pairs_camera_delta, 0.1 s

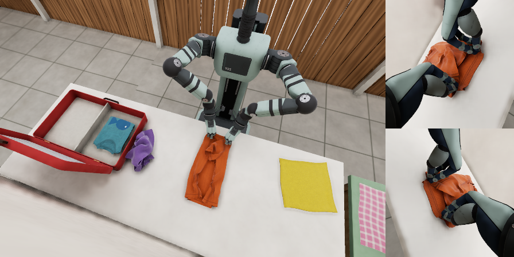R 115 39 1199, 3 54 84, 9 83 -54, 0, tips 12 36 104, 17 38 104, 3 45 104, -11 38 102. L 202 72 1180, -5 53 84, 64 -63 43, 0, tips 12 -35 104, 18 -37 104, 4 -44 104, -11 -39 103. Base. Camera 1082, 0 -48 -87

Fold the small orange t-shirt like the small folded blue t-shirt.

R: position x=-1 y=+0 z=+0 rotation rx=+0.3 ry=-0.1 rz=+0.1 thumb thumb_x=+4 thumb_y=+21 thumb_z=-10 index index_x=-1 index_y=-10 index_z=-5 middle middle_x=+1 middle_y=-7 middle_z=-3 ring ring_x=+0 ring_y=+0 ring_z=+0 | L: position x=+1 y=+2 z=+1 rotation rx=+0.3 ry=+0.2 rz=-0.1 thumb thumb_x=+3 thumb_y=-21 thumb_z=-10 index index_x=-2 index_y=+10 index_z=-5 middle middle_x=+0 middle_y=+5 middle_z=-2 ring ring_x=+1 ring_y=+0 ring_z=+0 | base forward=+0 left=+0 turn_left=+0.0
